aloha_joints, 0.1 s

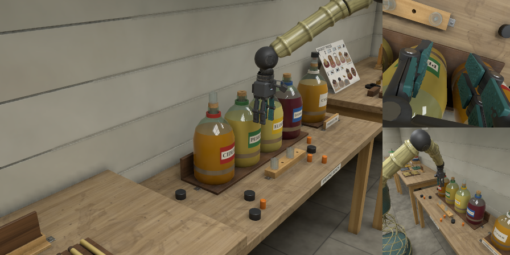R joints 133 21 42 104 -53 -57 50, 718 -57 256, 1 1 -100, -9 100 1, 48. Torso joints 562. Base. Camera -131 1107 770, 69 -63 -36, -68 -73 -3
[2.313, 0.364, 0.732, 1.823, -0.918, -1.001, 0.876, 0.42, 0.562, 0.000, 0.000, 0.000]

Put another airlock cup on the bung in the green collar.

[2.284, 0.375, 0.682, 1.878, -0.978, -0.920, 0.908, 0.42, 0.562, 0.000, 0.000, 0.000]
